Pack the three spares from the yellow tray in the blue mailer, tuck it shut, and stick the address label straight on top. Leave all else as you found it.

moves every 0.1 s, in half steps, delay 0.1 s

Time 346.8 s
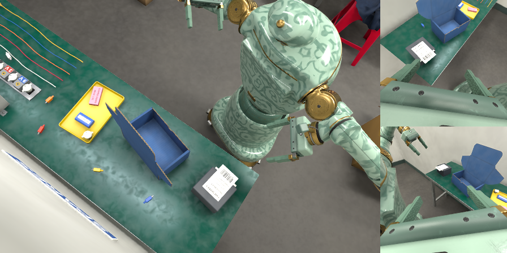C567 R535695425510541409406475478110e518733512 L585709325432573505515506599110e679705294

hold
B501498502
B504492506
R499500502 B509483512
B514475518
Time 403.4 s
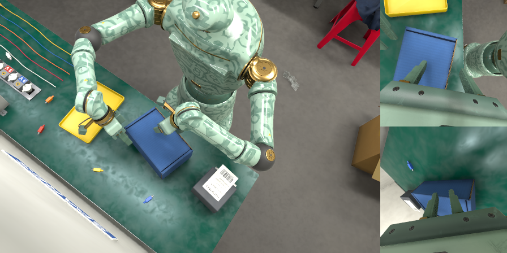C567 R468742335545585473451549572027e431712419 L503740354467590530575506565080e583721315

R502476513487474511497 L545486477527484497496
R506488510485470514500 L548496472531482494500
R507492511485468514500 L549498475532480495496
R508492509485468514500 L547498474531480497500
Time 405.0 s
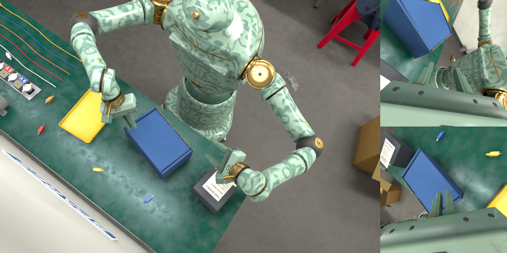C567 R473732343533589470406527479008e429701424 L543735327444543571529430565045e631728328

R508492509483470513500 L546496468530480496497
R508492509485470514500 L546496468530482496500
R508492507485468514493 L546496468531482497496
R508492507486470513500 L547498467531480497500
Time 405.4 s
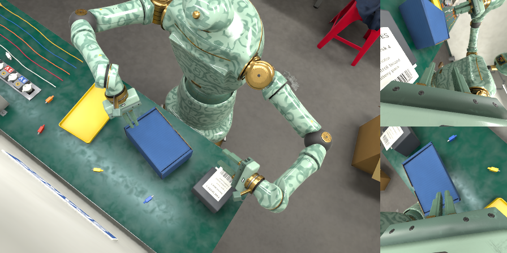C567 R475730345531589467412513454008e428700426 L553735320435529570517415550038e638725333

R507492508487472511500 L546496468530480496496
R505494507491480508500 L546496468530482496500
R504496505494488506500 L546498468530482496497
R503498502496494502500 L547498467530482496500
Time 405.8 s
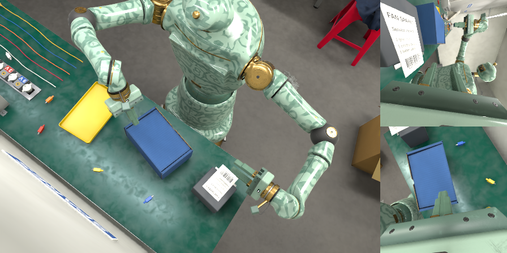C567 R476729346530589464421501438000e428699427 L563734312426515565508405530031e643722337

L545496466530482496496
R499500502 L542496466530482496500
L540498470527482497500
L531498478520486497500
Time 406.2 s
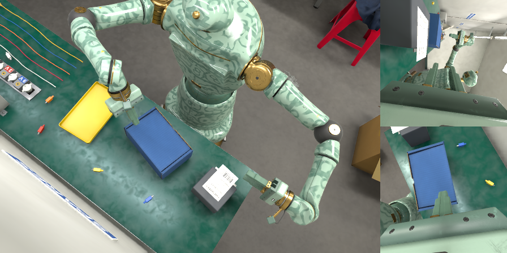C567 R476729346530588464423500437000e428699428 L572734304417504556501400509027e645720339

L520498486513492498500
L508498493507496499500
hold
hold
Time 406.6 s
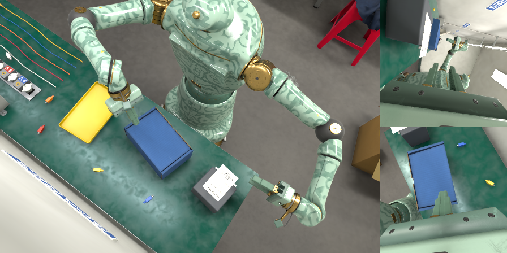C567 R476729346530588464422500437000e427699428 L576734301414500551500400499027e646718340

L501500503
hold
L498508503
L494524506500502500500
L491544508
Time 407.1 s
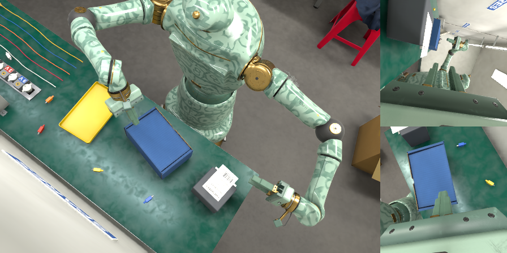C567 R477729346530588464422500437000e428699428 L576735301414500551500400500027e646718340

L485564510500502500500
L480564514500504500500
L475546516
L470526520
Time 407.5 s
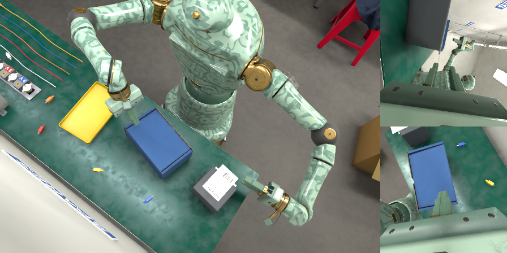C567 R477729346530588464422500437000e428699428 L572748304415499553500400499027e644724338

L467510522
L468502521
L471498518
L481498512
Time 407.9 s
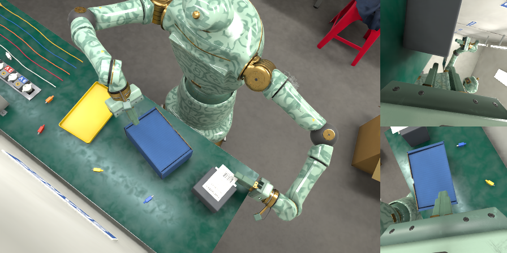C567 R476729346530588464422500437000e428699428 L565750308415499553500400499027e644724338

hold
L499498502
L499500502498500499473
hold
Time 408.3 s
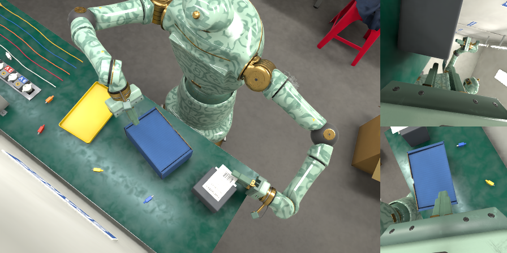C567 R477729346530588464422500437000e428699428 L563750309415500553500400500027e644724339

L502498501500500500500
hold
hold
hold
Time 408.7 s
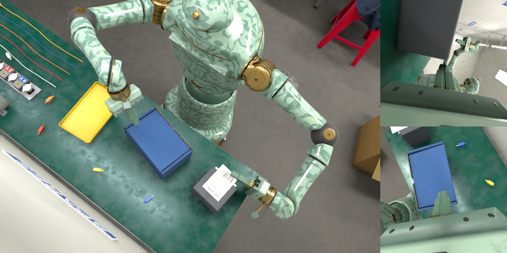C567 R476729346530588464422500437000e428699428 L563750309416500553500400500000e644724339

L502498501505500496500
L502496501510500490500
L502496501516500484500
L500494500521500480500
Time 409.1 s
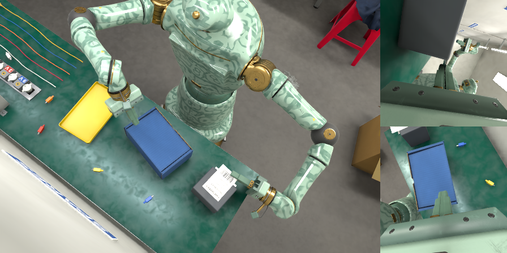C567 R476729346530588464422500437000e428699428 L563750309416501554496400496000e644724339

L500490500524498477500
L499484497525498475500
L498474496525500475500
L494464494524500477500
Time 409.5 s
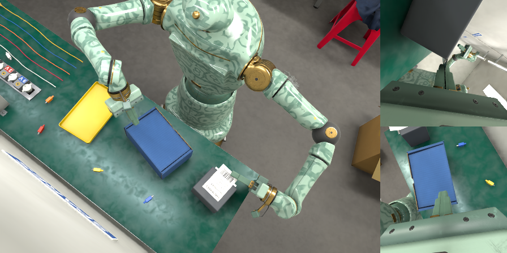C567 R476729346530588464422500437000e427699428 L562747309416507554477406477000e645722339

L492460493521498480500
L491460492516498484500
L492454491514500487500
L491446492513500489500
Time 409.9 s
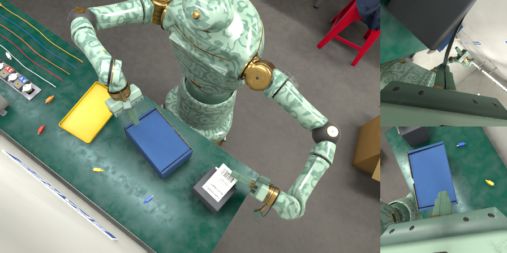C567 R477729346530588464422500437000e428699428 L561739307418512556463415463000e644721338

L486430497517500487500
L477422503519500483500
L452444519515502486500
L426470536510504490500
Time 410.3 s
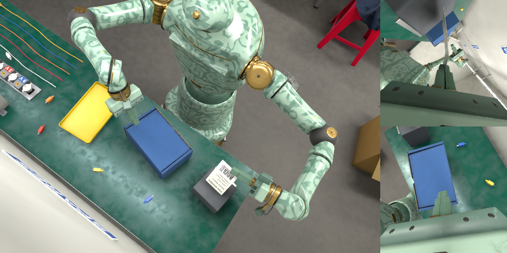C567 R477729346530588464422500437000e428699428 L556724307420515557453425454000e642722336

L413488547507504495500
L411496551505502496500e474514481
L411500551505502496500
L411500551504504498500
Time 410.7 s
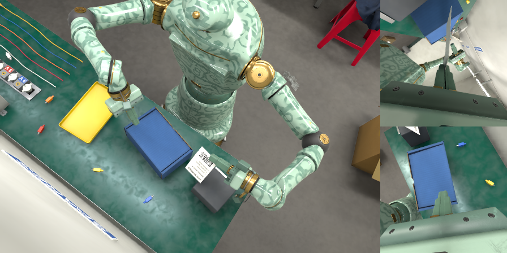C567 R477729346530588464422500437000e428699428 L537721318422517561448430452000e636726331

L411502551504504498500
L410502553505502496500
L409500554505502496500
L410500553505504496500
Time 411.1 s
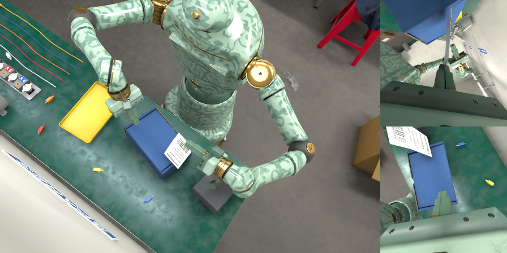C567 R476729346530588464422500437000e428699428 L518721329425517564444433451000e624732325

L414504550
L425510543502502497500
L456524528502502497500
L486538513504500498500
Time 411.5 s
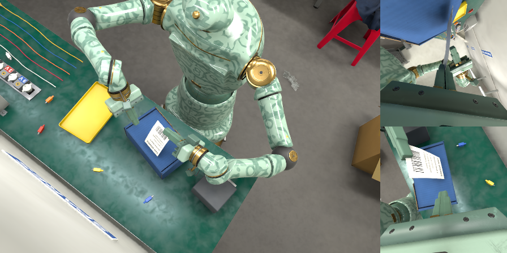C567 R476729346530588464422500437000e428699428 L501723340427517566441436452000e609735320

L504542509506498494500
R502498501 L510540510508500491500
L510534510508500491500
L509528508507500492500
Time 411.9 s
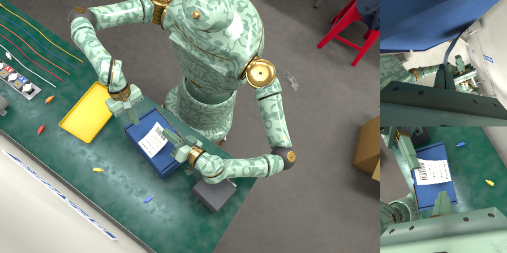C567 R477729346530588464422500437000e428699428 L502731342428518567438441449000e610738321

L507516504
L503504502501500498500
hold
hold
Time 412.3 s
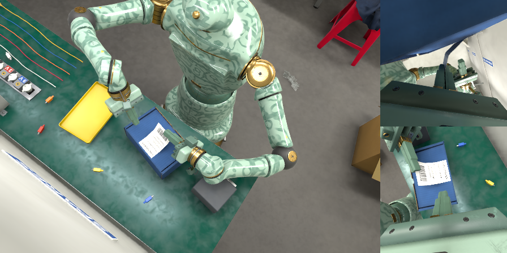C567 R476729346530588464422500437000e428699428 L503734342428519567436444447000e611739322

R513508489 L504498505
R525518475 L509498508500502500500
R540530458500498500500
R551540446 L503500502
